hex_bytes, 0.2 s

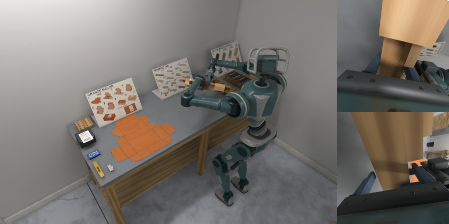R 336 1069 1671, -23 71 -66, -24 -70 -67, 98. L 284 1068 1654, 25 71 66, 24 -71 66, 58. Base. Camera 1278, -1 64 77, 100 2 0

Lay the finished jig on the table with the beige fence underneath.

8008008008008008001C8800800800800800800D68800800800
